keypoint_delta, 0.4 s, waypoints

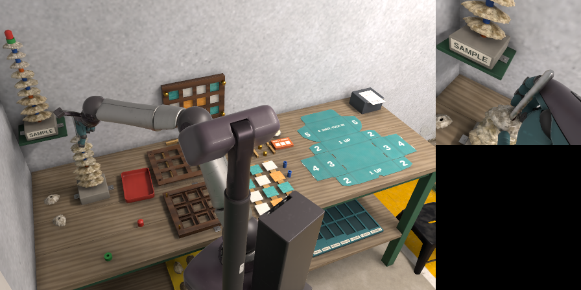R -489 887 1084, -27 96 -12, -40 0 92, 25, tips 17 20 107, 17 75 108, 6 45 63, -10 43 56, -22 42 51. Base. Camera 1152, 0 64 77, 100 -1 0

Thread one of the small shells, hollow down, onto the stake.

R500500500506500486494500514t498485517i497523516m500500506r500499504l501499501
